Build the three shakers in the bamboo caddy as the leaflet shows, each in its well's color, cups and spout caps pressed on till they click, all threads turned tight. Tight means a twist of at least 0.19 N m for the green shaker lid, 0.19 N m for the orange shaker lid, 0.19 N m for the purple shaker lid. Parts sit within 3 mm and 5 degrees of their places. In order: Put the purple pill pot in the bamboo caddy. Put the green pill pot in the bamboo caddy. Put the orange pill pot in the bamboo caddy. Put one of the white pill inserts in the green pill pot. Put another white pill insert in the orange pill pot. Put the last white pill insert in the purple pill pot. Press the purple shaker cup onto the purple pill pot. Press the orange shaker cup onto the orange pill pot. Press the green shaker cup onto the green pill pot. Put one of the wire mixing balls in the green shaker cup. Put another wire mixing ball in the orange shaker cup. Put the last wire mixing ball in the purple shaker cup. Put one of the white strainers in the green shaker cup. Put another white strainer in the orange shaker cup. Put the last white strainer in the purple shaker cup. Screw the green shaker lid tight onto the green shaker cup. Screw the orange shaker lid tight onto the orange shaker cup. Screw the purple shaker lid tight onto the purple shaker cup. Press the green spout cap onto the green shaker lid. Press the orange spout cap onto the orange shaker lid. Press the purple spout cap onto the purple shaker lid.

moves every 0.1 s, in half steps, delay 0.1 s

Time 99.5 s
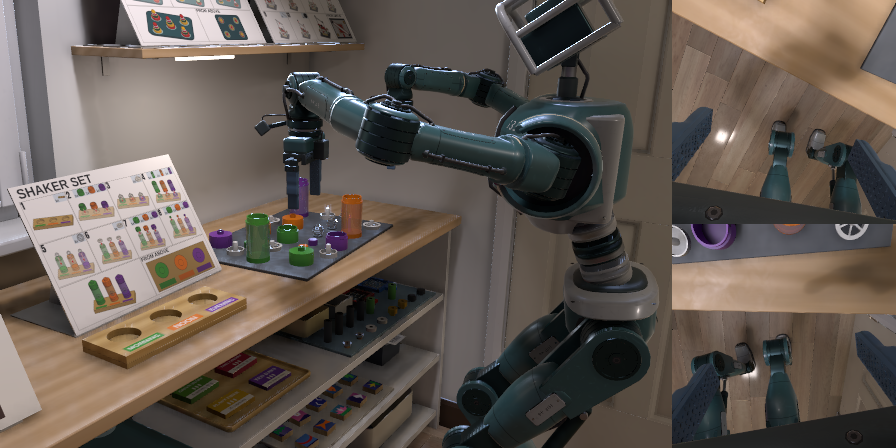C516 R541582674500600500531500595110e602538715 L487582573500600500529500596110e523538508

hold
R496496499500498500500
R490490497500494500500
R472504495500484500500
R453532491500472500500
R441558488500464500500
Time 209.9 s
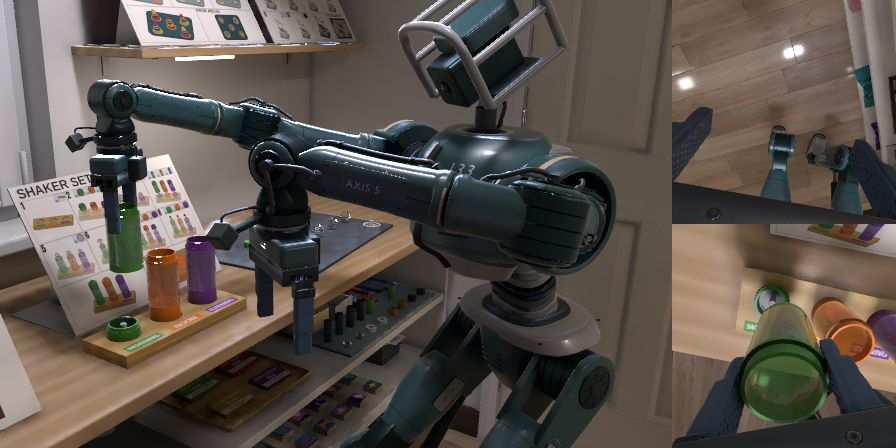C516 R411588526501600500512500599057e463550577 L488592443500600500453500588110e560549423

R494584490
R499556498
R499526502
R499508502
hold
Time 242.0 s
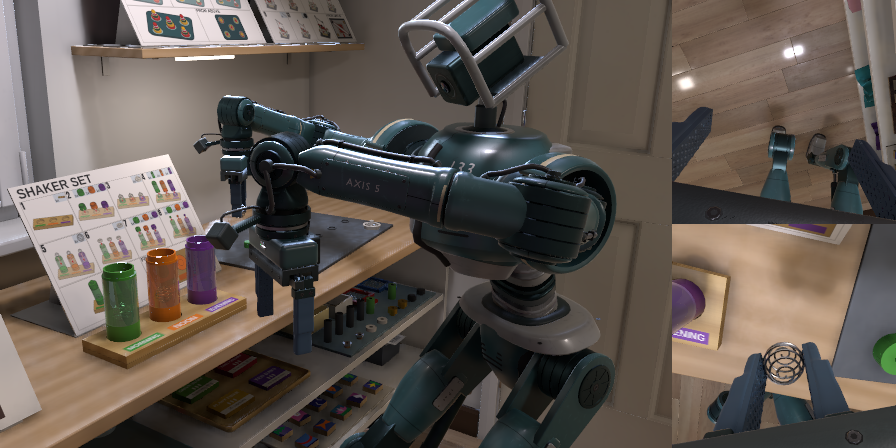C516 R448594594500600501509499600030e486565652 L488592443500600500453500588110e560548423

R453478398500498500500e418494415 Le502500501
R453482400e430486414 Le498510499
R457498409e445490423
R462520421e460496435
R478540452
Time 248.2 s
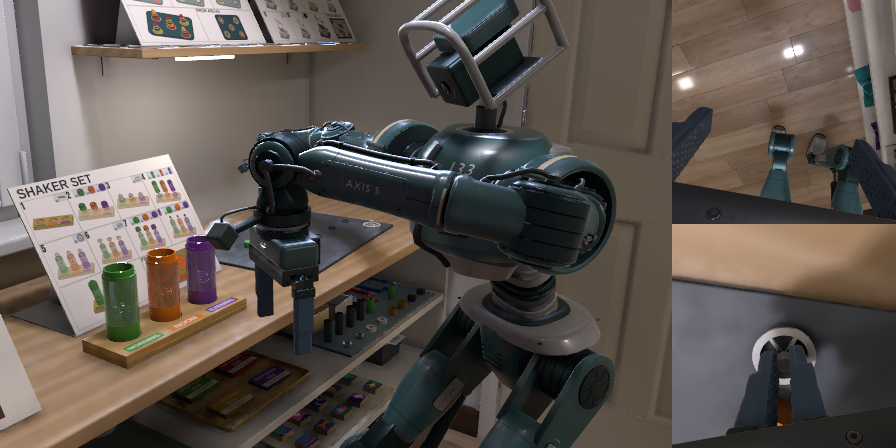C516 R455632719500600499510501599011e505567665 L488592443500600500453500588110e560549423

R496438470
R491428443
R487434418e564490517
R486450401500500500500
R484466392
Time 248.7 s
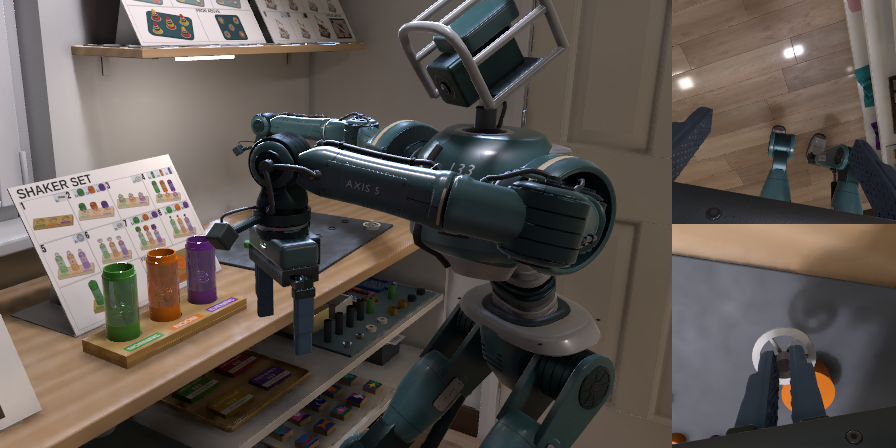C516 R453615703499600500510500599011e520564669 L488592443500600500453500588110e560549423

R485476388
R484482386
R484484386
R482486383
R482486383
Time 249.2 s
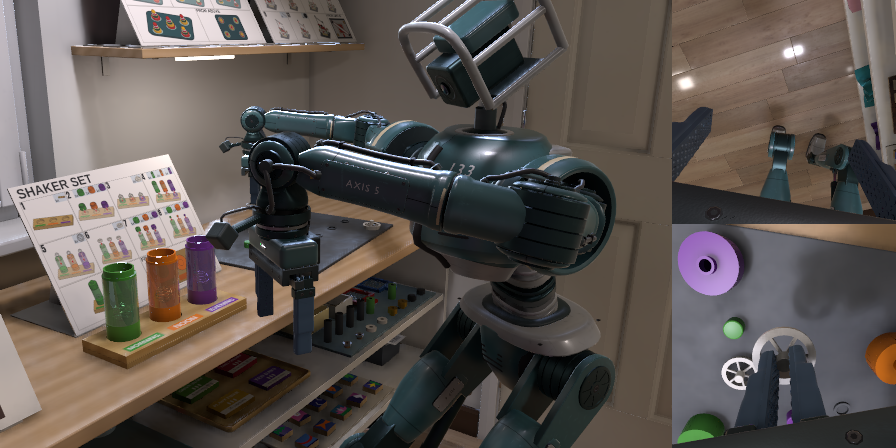C516 R449610677499600501510499599011e523563670 L488592443500600500453500588110e560549423

R482486383
R484486386
R484484386498498499500e461508491
R484484392e453514489
R487486411e460510489
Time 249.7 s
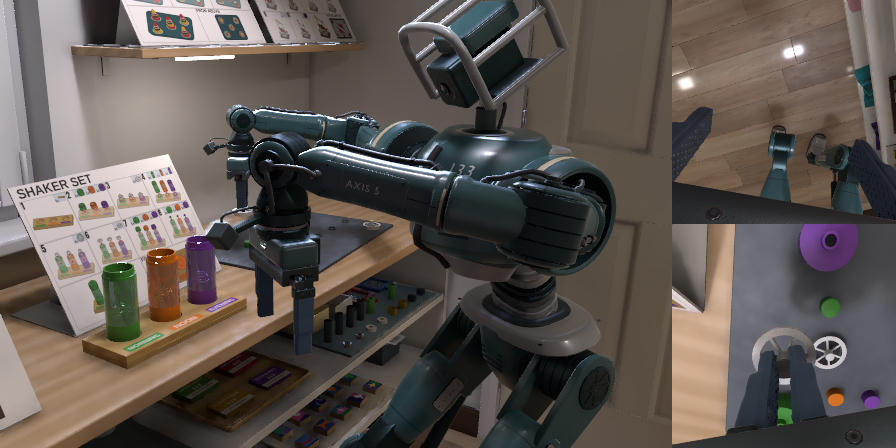C516 R444605644500600500509500600011e514564668 L488592443500600500453500588110e560549423

R490490437
R496496468
R499500489
hold
hold
B500500499
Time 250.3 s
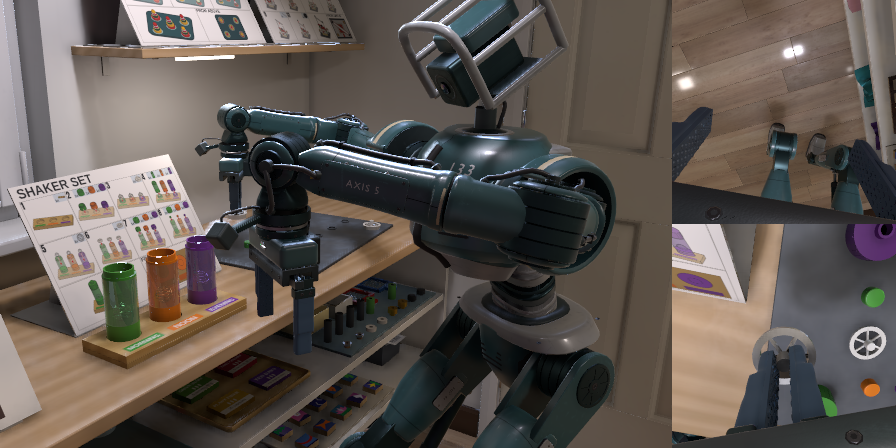C516 R443604635500600500509500600011e509564666 L488592443500600500453500588110e560549423

R500500500 B505504490
B515511474
B526517456
B533521445
B533522444
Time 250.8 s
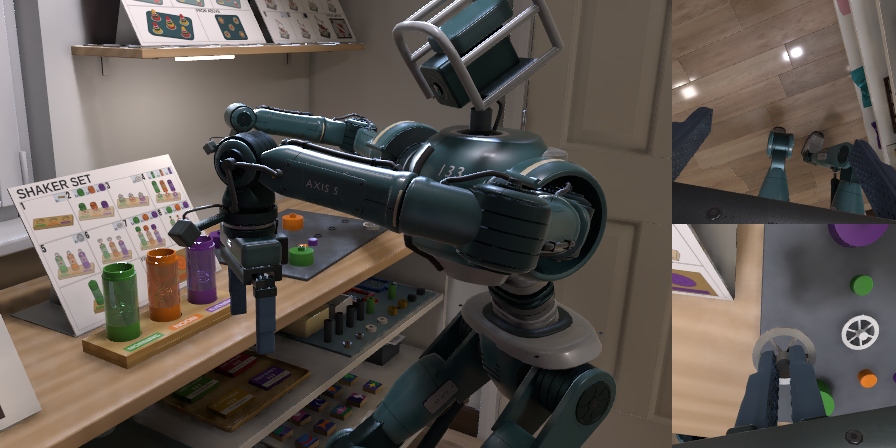C516 R447604639500600500518500598011e515564665 L475592443500600500461500592110e548549418

B527519454
B517512471
hold
hold
hold
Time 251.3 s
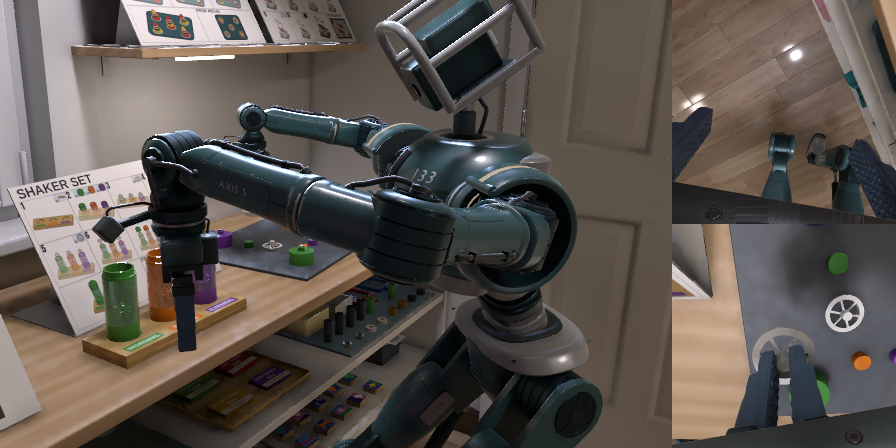C516 R453604643500600500529500596011e524564659 L457592445500600500472500596110e523549411

hold
hold
hold
R493496481
R484492458
R474486429
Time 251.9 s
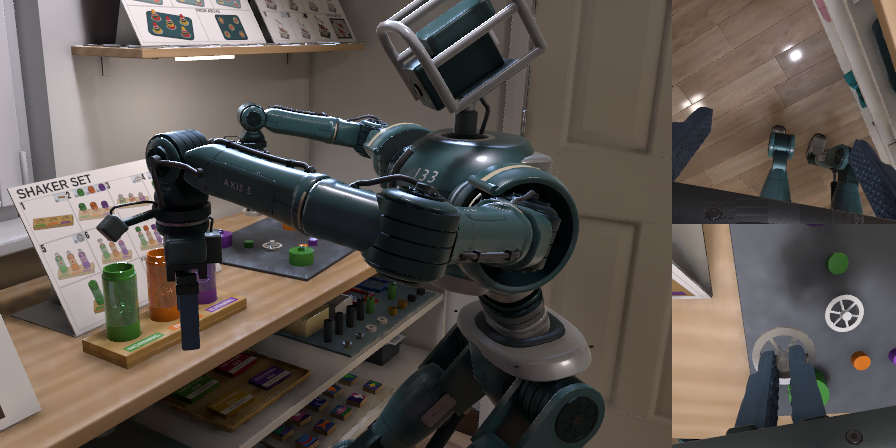C516 R452604640500600500529500596011e521564659 L458591445500600500471500596110e523549411

R465482407
R460480396
R461480394
R461480394498500499500
R461480394
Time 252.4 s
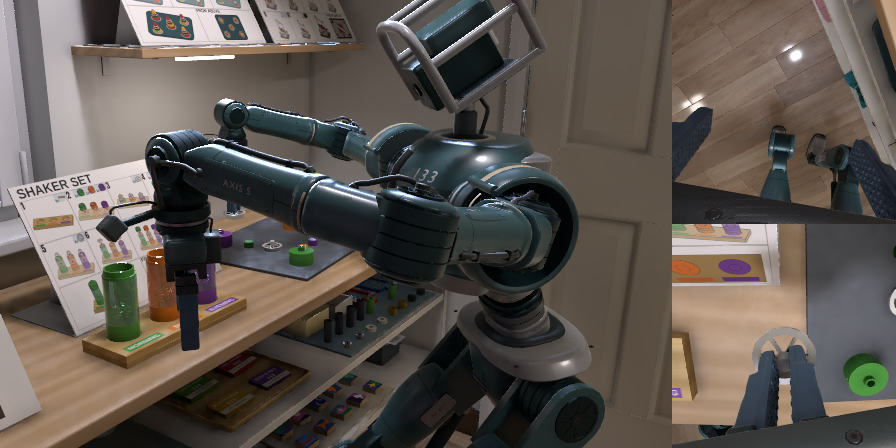C516 R444599618500600501529499596011e505565654 L457592445500600500471500596110e523549411

R461480394
R460480396e416492442 Le500500500
R460480396e419490434
R460480396500498500500e426486430
R460486396e435476428
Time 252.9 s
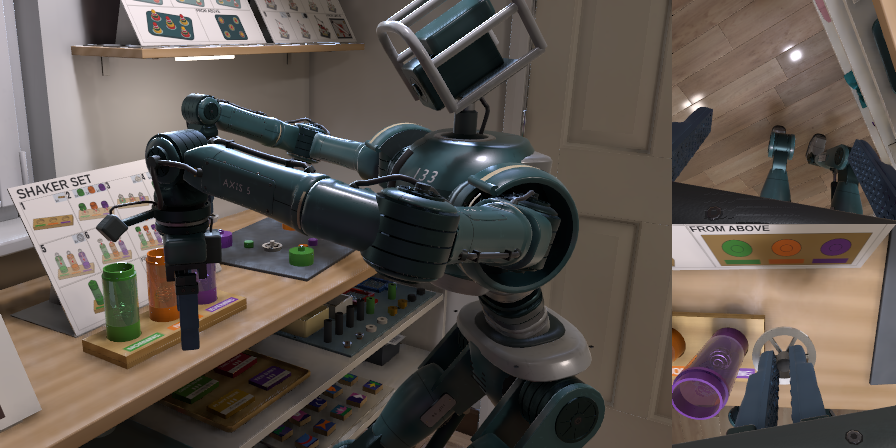C516 R432593587501600500529500596011e479564635 L457591445500600500472500596110e523549411

R461486394e442460424
R461486394e448460419
R460486396
R460488396
R459488393
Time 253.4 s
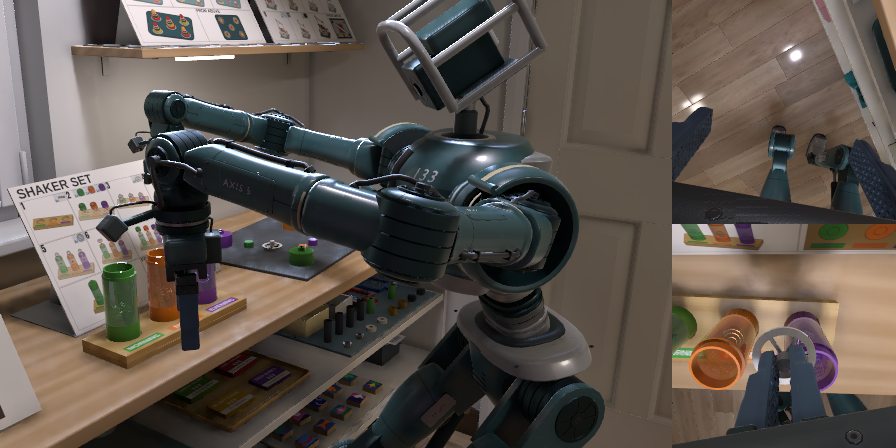C516 R422590559501600500529499596011e464556612 L457592445500600500471500596110e523549411

R459488393
R459492393
R460500396
R462508404
R474524435
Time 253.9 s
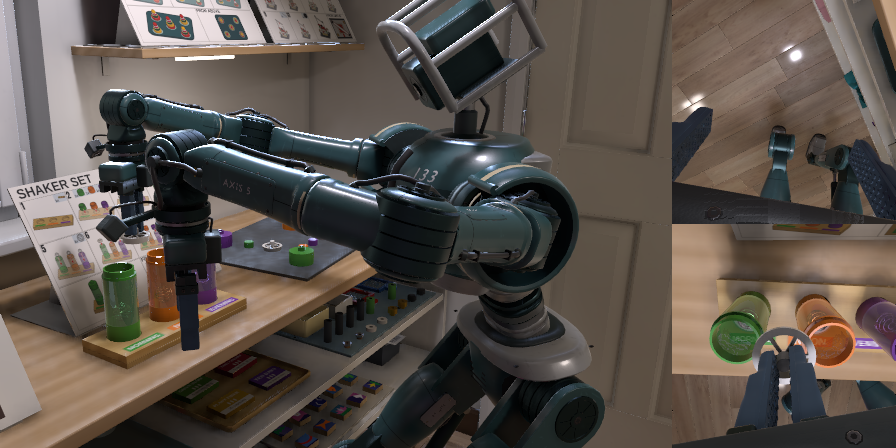C516 R412588531502600500529499596011e459553581 L457592445500600500471500596110e523549411

R487536472e501506473
R495530495e498510499
R498510501e499504504
hold
hold
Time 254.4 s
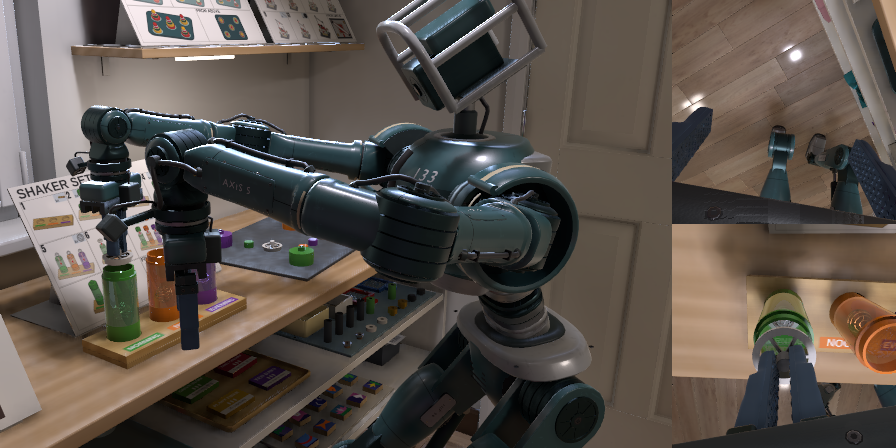C516 R409593524501600500529500596011e459554577 L457591445500600500472500596110e523549411

R498504501
R498508499
R500512500
R500512500
R499512502
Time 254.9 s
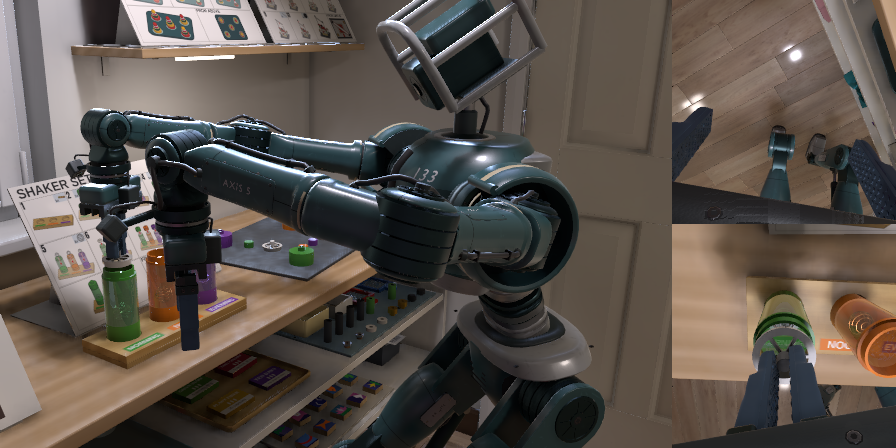C516 R409595524501600500529500596011e459555578 L457592445500600500471500596110e523549411

R500512500
R500512500
R501514498
R501516498500500500500
hold
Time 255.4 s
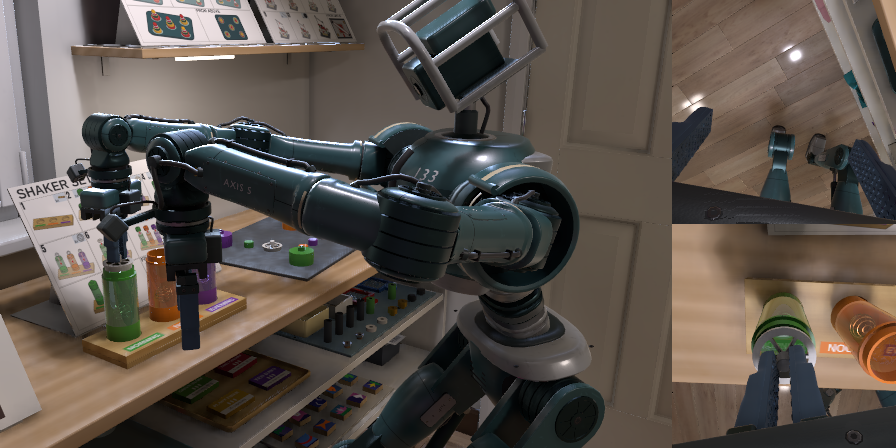C516 R409596525500600500529500596011e459556578 L458591445500600500471500596110e523549411

hold
hold
R498502499
R500492500
R501482498
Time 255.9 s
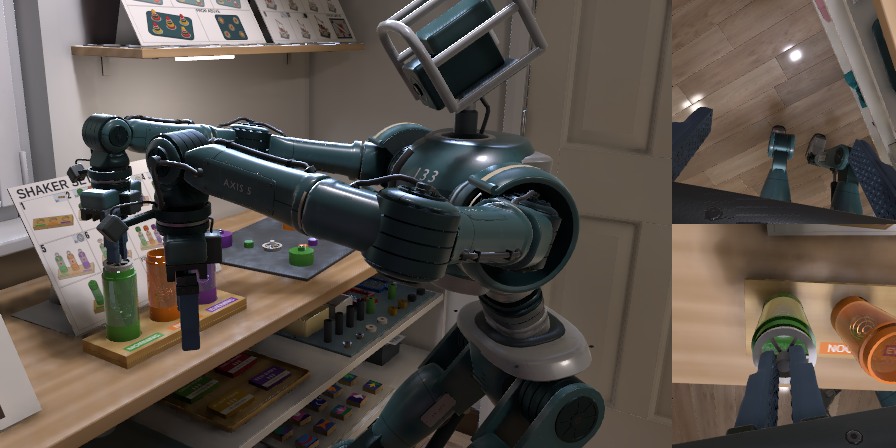C516 R409596524501600500529500596011e459556578 L457592445500600500471500596110e523549411

R501476498
R500484500
R499494502
hold
hold
R501504498
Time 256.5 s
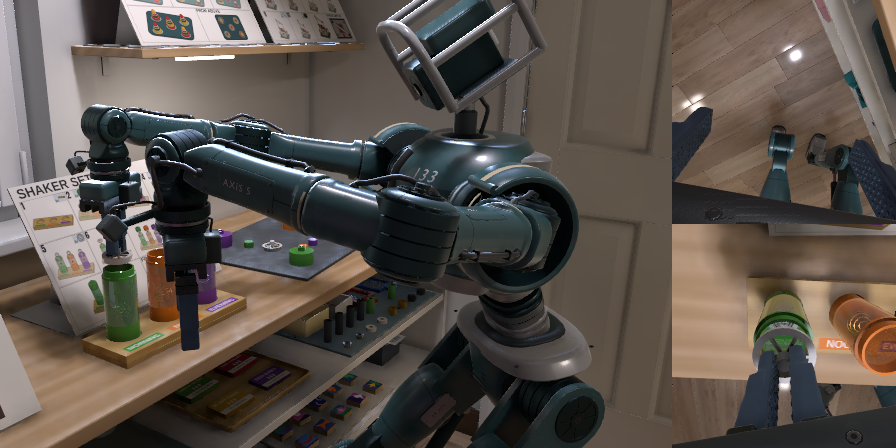C516 R409593524501600500529500596011e459554577 L457592445500600500471500596110e523549411

R501508498
R500514500
R500514500
R500514500
R500512500
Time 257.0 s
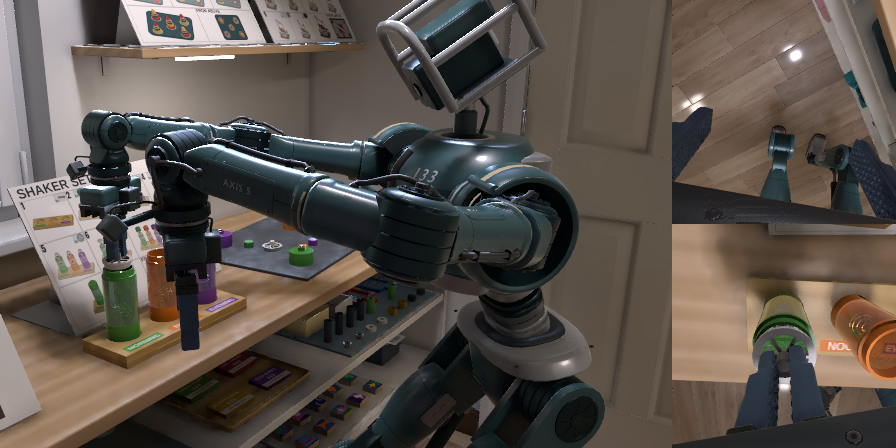C516 R409596524501600500529500596011e459556578 L457592445500600500472500596110e523549411

R500512500
R500512500
hold
R501512498
hold
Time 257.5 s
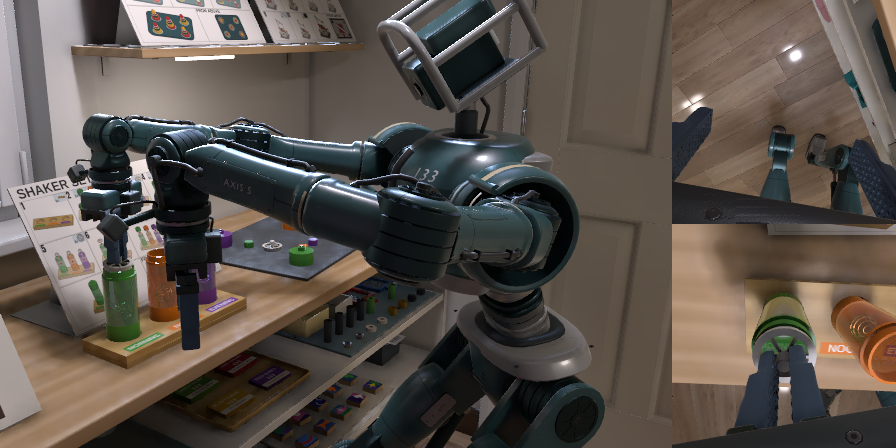C516 R409597524500600501529499596011e459557578 L458591445500600500472500596110e523549411

hold
R500500500
R500490500
R498480499
R500474500
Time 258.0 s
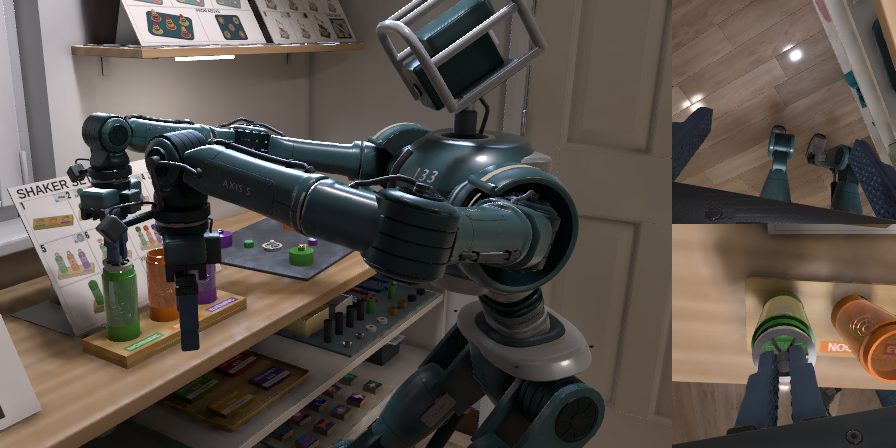C516 R409595524501600500529500596011e459556578 L457592445500600500471500596110e523549411

R501484498
R500494500
hold
hold
R500500500495500495500
R500502500492500490500
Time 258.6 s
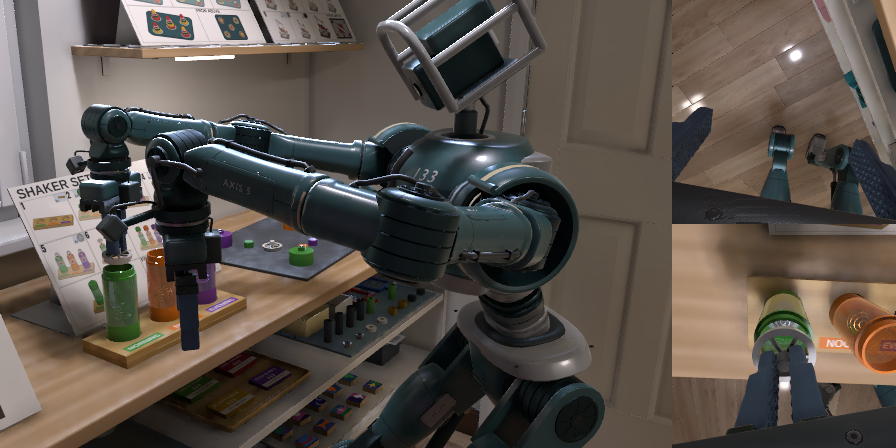C516 R409593524501600500529500596011e459555577 L457592445500600500471500596110e523549411

R500504500493500488500
R500504500494500492500
hold
R500500500
hold
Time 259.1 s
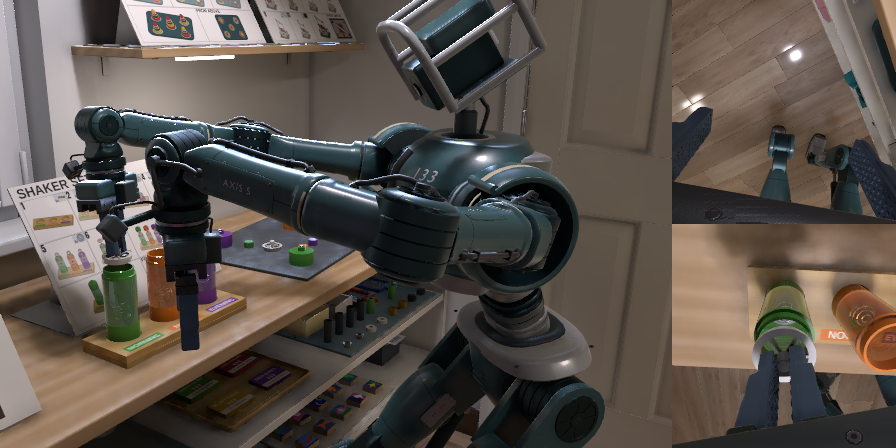C516 R409593524508600494529503596011e459556576 L457592445500600500472500596110e523549411

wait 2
R500504500
R500508500
R500512500501500498500
R500514500
R500512500
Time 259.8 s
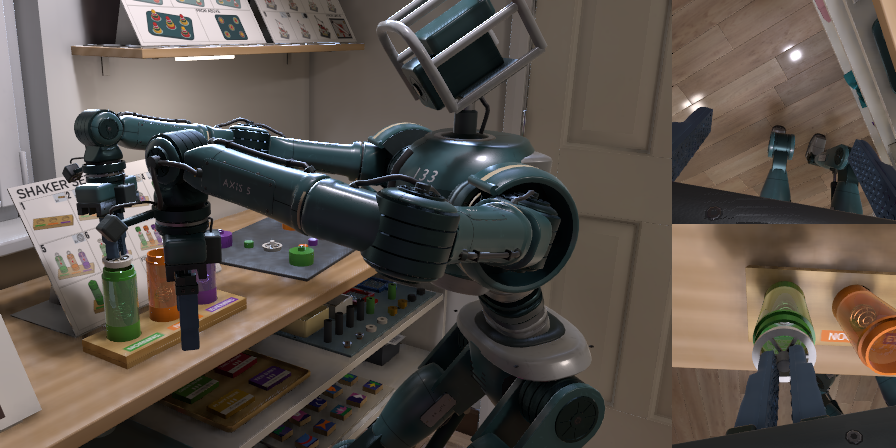C516 R409595524509599495529503596011e459557576 L457592445500600500471500596110e523549411

R500510500
R500512500
R500514500
hold
hold
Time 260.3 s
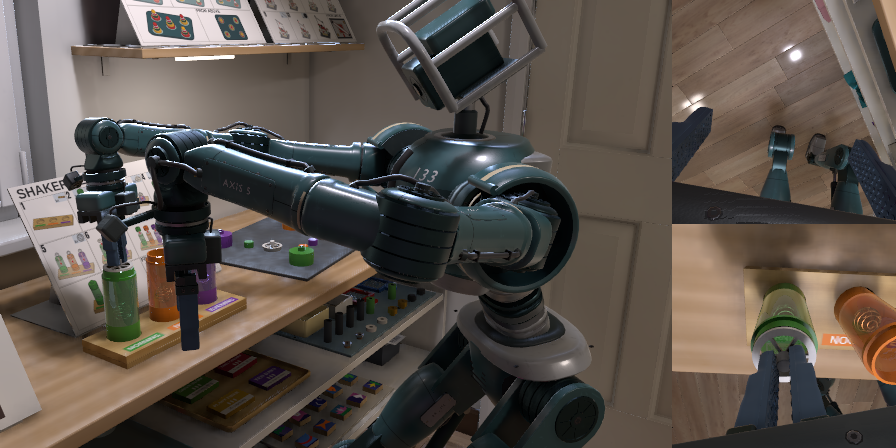C516 R409598524509599495529503596011e459558577 L457592445500600500471500596110e523549411

hold
R500500500500500500511
hold
hold
hold
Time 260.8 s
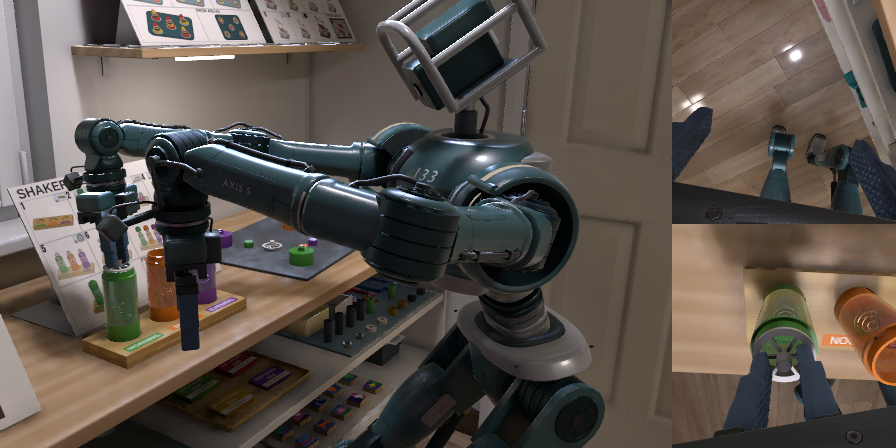C516 R409598524509599495529503596022e459559577 L457592445500600500471500596110e523549411

R501490502501500502500
R502472507503500505500e502478509
R510464532503500505500
R525472569503500505500
R538486597503500505500
R543496607503500505500
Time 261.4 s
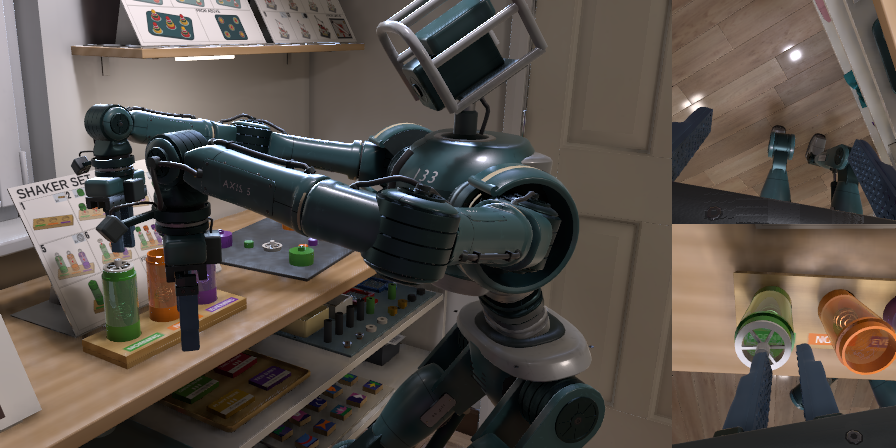C516 R413592534504600497529502596022e459556593 L457592445500600500471500596110e523549411

R543504607503500503500
R543506607503500503500e538508612
R541508607503500503505e546506606
R543508607
R544510605
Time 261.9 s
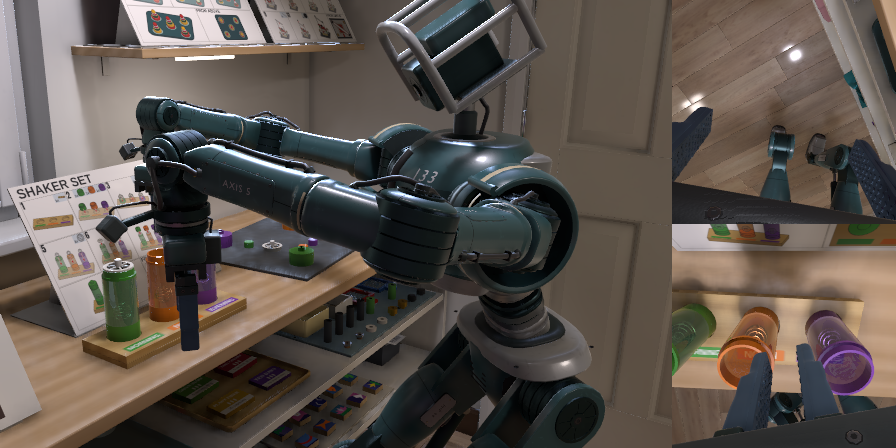C516 R424593562499600499529501596026e469559622 L457592445500600500471500596110e523549411

R544514605501498498500
R542520605
R540526604
R540532602
R541534600
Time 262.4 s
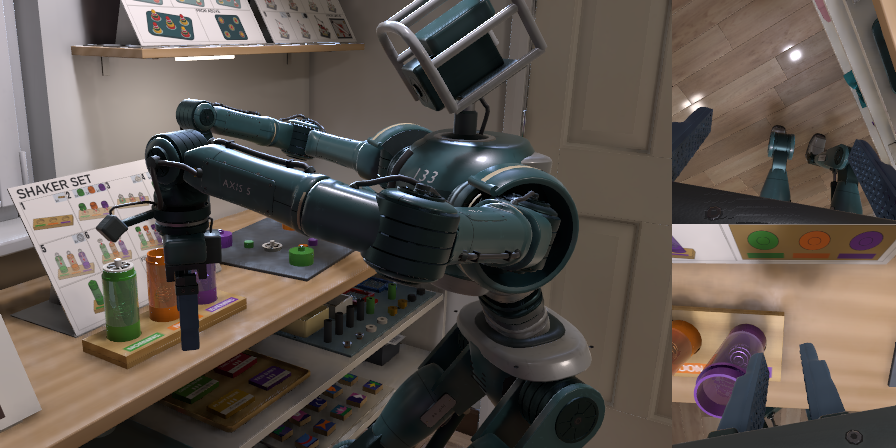C516 R435598590500600500528501596027e487564644 L457592445500600500471500596110e523549411

R541536600
R539538598
R539540600
R539538600
R541538598
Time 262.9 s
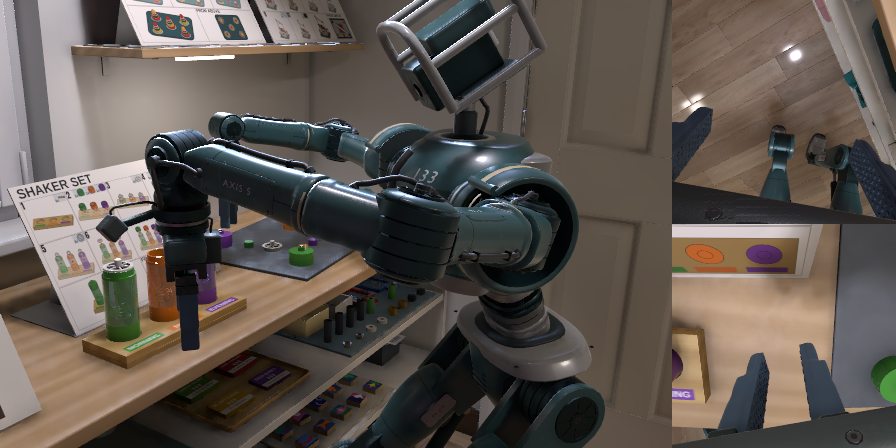C516 R445608617500600500528500596027e510566656 L457592445500600500471500596110e523549411

R541538598
R541538600e574502516
R539538600e567502512
R539538600e562502507
R539538598502498501500
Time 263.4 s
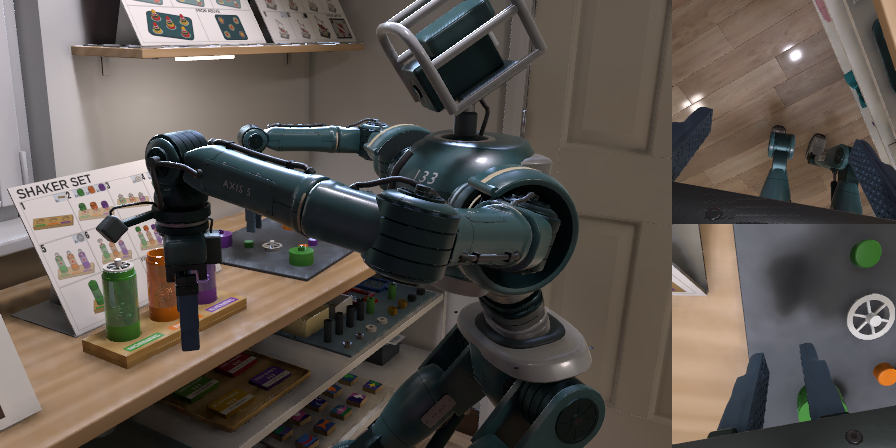C516 R455618641500600499528500596027e527566660 L457592445500600500471500596110e523549411

R536536587
R525528561
R513518535
R506508514
hold
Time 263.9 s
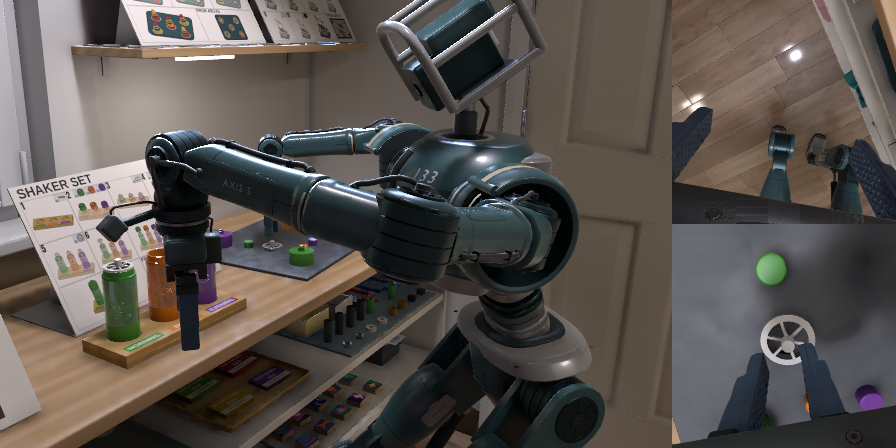C516 R462626660500600500527500596027e537565660 L457592445500600500471500596110e523549411

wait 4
R498500499
hold
R498500499
hold
hold
R500516500
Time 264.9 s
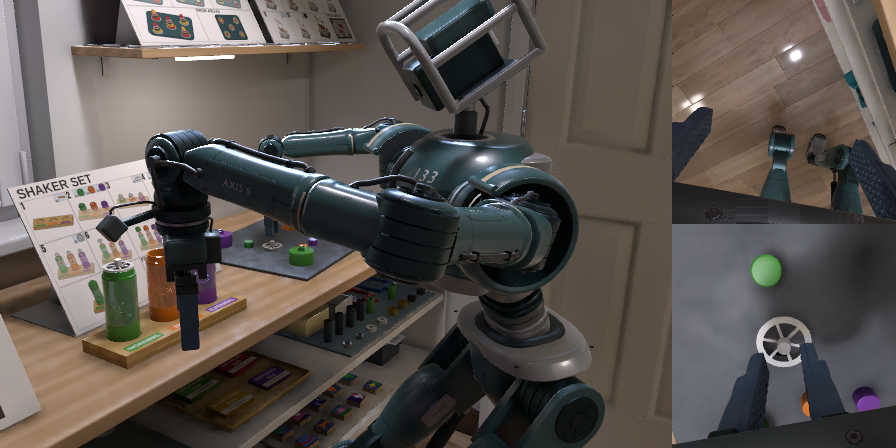C516 R462626660500600500527500596027e536565660 L457592445500600500471500596110e523549411

R500530500
R500532500499500498500
R500526500499500498473
R500516500500500500500
R502508501
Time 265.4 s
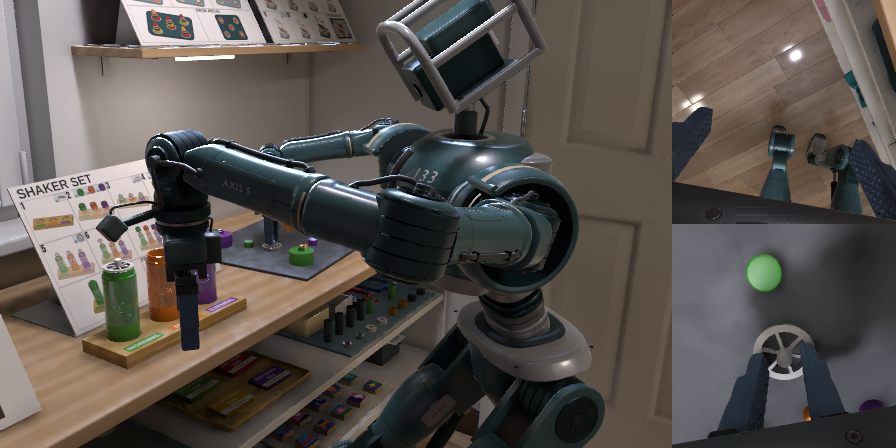C516 R462632660501600500527500596024e535565660 L457592445500600500471500596110e523549411

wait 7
R500502500
hold
hold
R501484498
R496464491
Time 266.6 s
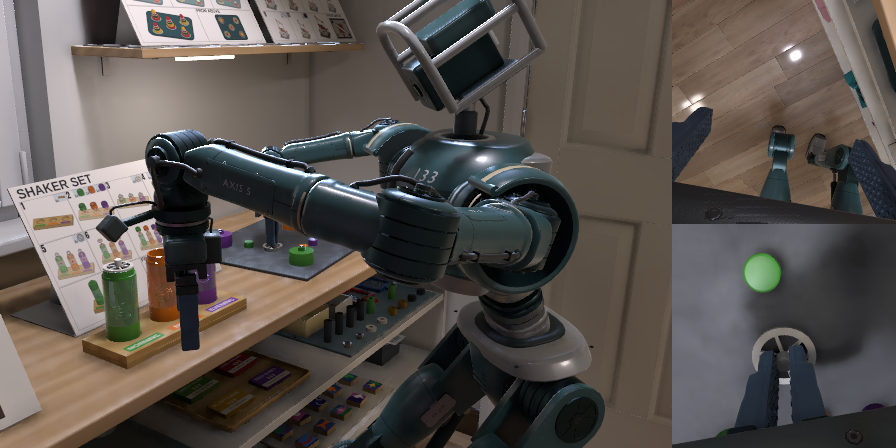C516 R462632660501600500527500596011e535565660 L457592445500600500471500596110e523549411

R485448463
R475444431500498500500e475508501
R469448410
R466454406500498500500
R466458404
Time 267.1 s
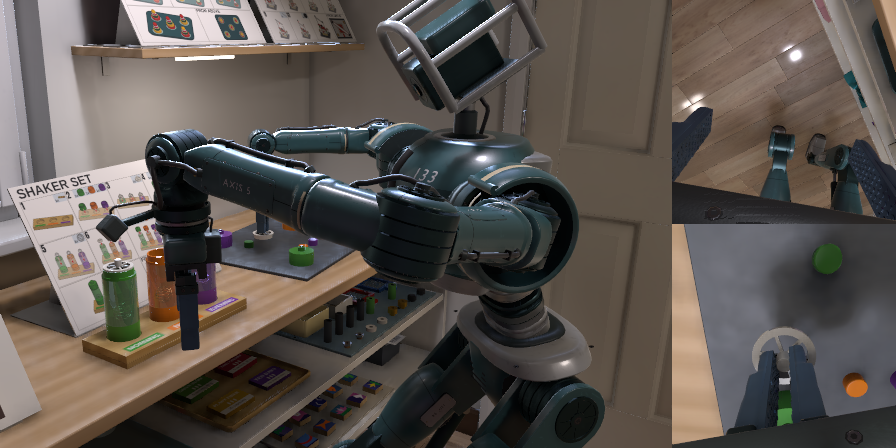C516 R456618643500600500526500597011e528566660 L457592445500600500471500596110e523549411

R466458404500498500500
R466460404500496500500
R466460404
R466460404498498499500
R464460403498498499500
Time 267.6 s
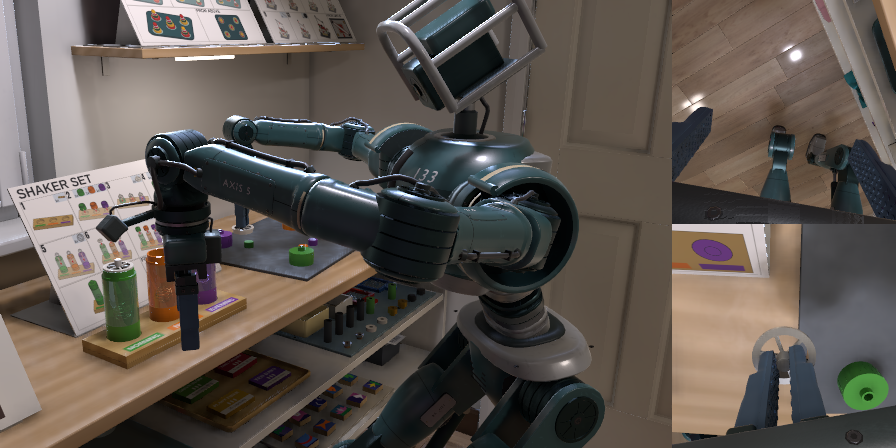C516 R447607617500600501524499597011e509565656 L457592445500600500471500596110e523549411

R464460403
R466460404500498500500
R466462404e420484451
R466462404499498502500
R465464401499496502500
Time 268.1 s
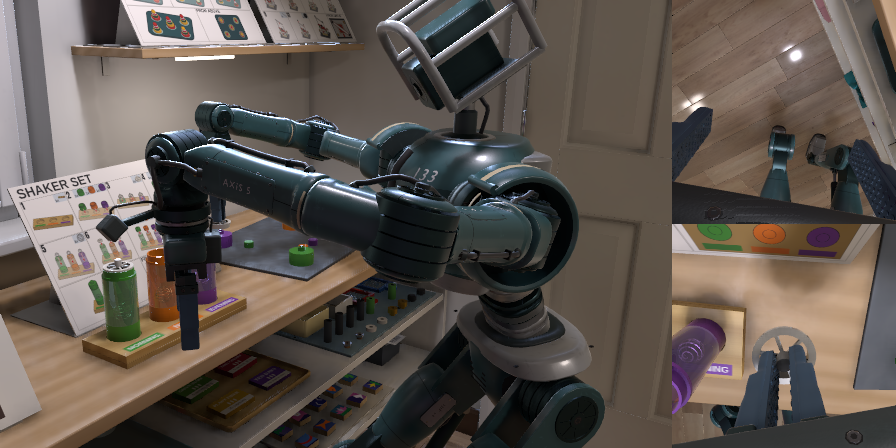C516 R438596591500600501522499598011e487562643 L457591445500600500472500596110e523549411

R465468401
R464472399
R464476399500498500500e439476421
R464480399e446468417
R464484399500498500500e456464417
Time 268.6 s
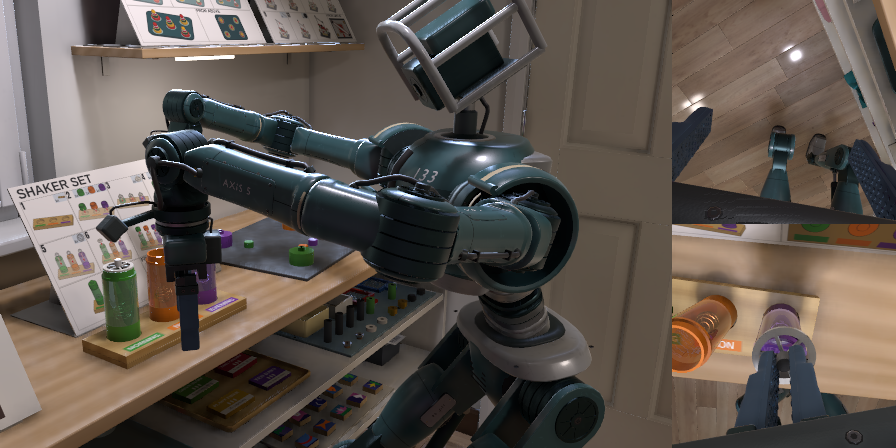C516 R429589564501600501520499598011e470557622 L457592445500600500471500596110e523549411

R465492399498496501500
R466502404
R478522438
R491534473
R499526498
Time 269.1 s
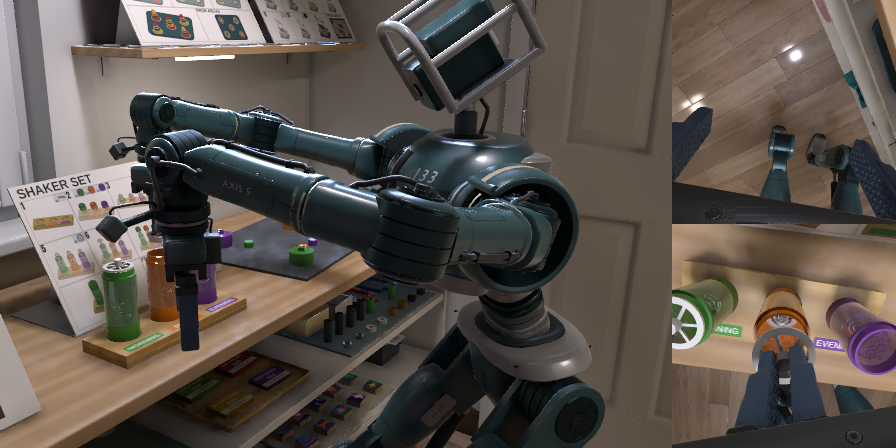C516 R423592545500600500518500598011e462555606 L457592445500600500471500596110e523549411

R500510500
hold
R500500500
hold
R499504502
R499508502
R500512500
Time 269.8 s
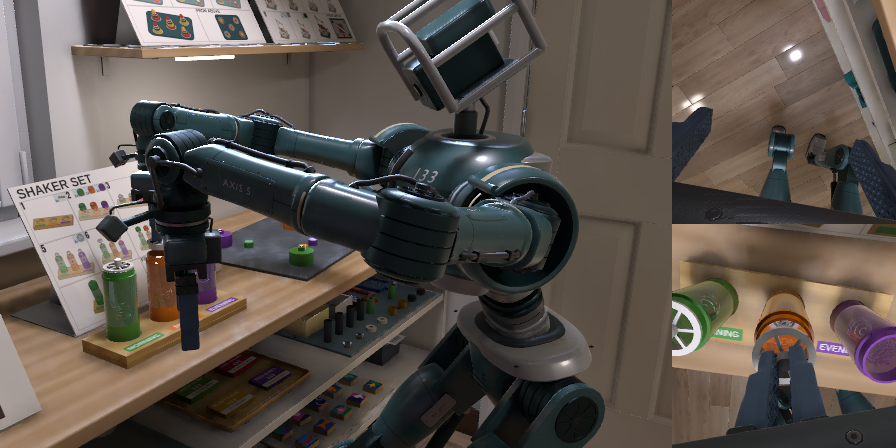C516 R422594545500600500518500598011e462556606 L457592445500600500471500596110e523549411

R500514500
R500514500
R500512500
R500512500
R500512500
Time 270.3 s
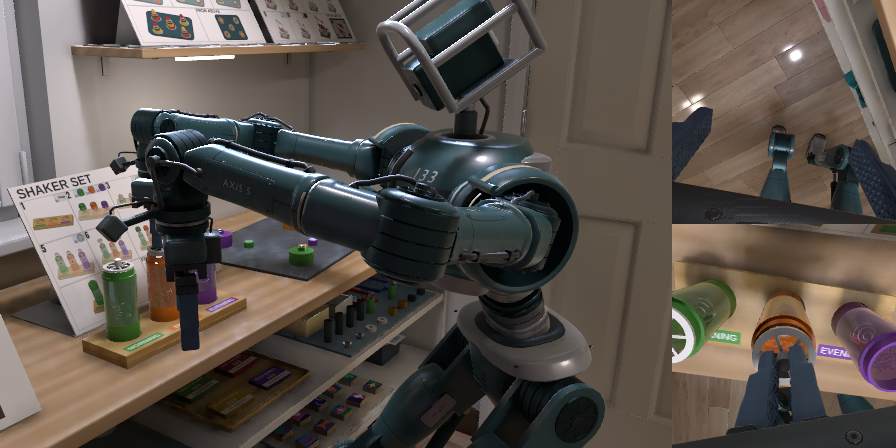C516 R423597545500600500518500598011e462558607 L457592445500600500471500596110e523549411

hold
hold
hold
R500502500500500500511
hold
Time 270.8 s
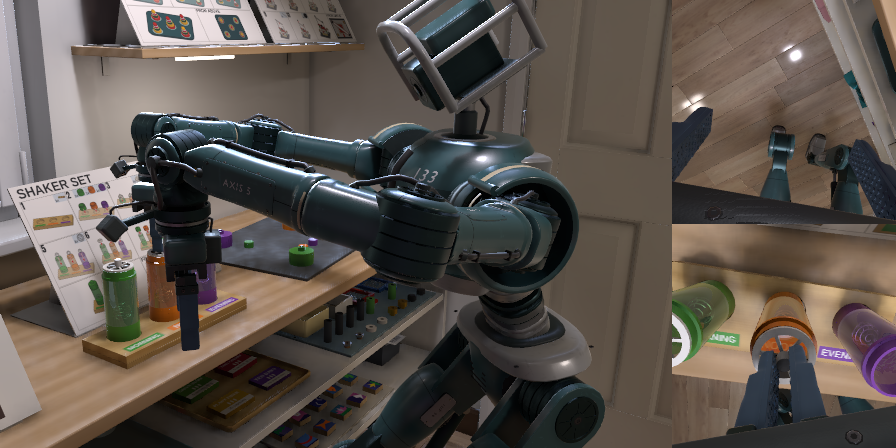C516 R423598545500600500518500598016e462558607 L457592445500600500471500596110e523549411

hold
hold
R499488502
R503470505
R518464526
R539474561e530486566
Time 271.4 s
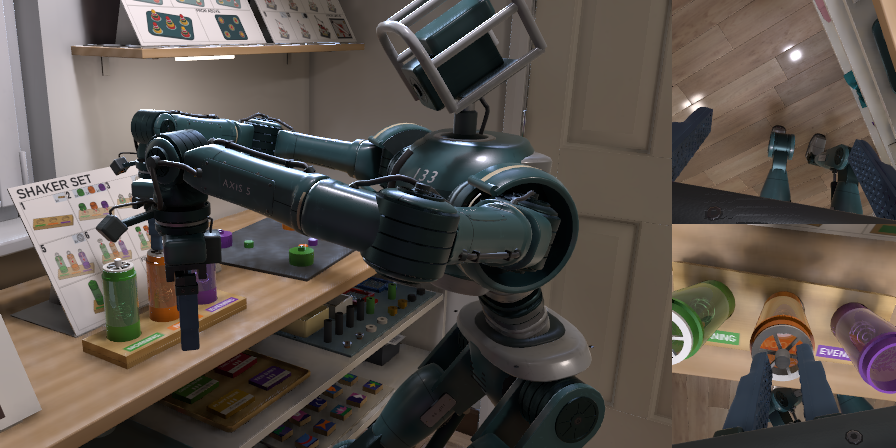C516 R423595546500600500518500598022e463556609 L457592445500600500471500596110e523549411

R557490588e543500593
R563502596e553512600
R563510596e561516596
R563514596e570514592
R563516596498500499500
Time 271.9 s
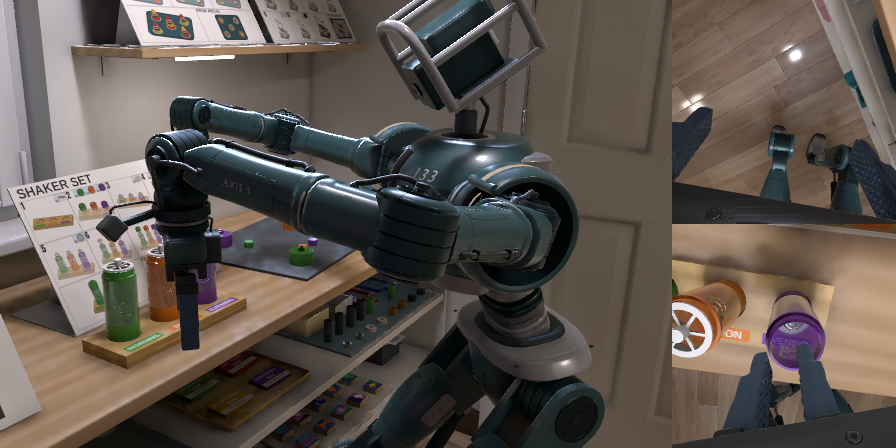C516 R438594569499600500518500598022e477558634 L457592445500600500471500596110e523549411

R563518596
R561520594501500498505
R561522594
R561522596
R561522596
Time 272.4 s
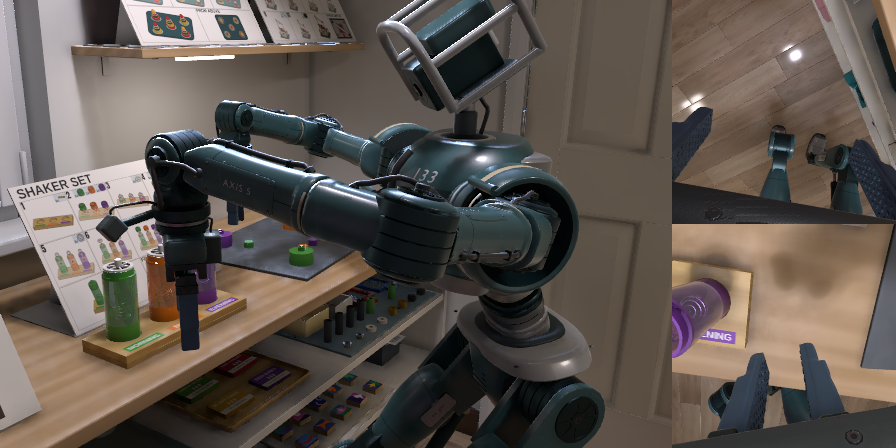C516 R454599594499600499518501598027e502564653 L457592445500600500471500596110e523549411

R561520594
R561522594
R561522594501502498500
R561520594e618520510
R561520594
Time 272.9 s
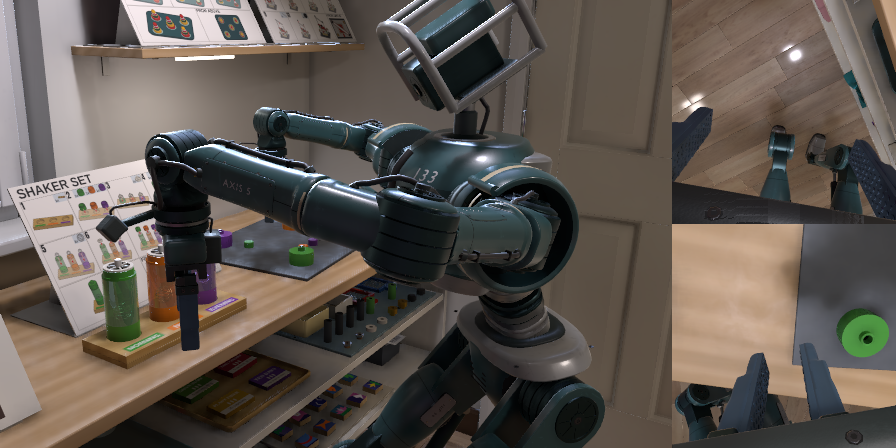C516 R470605620500600499519501598027e534568660 L457592445500600500471500596110e523549411

R559522595e614502492
R559522595
R561522596
R561522594502500501500
R561520594
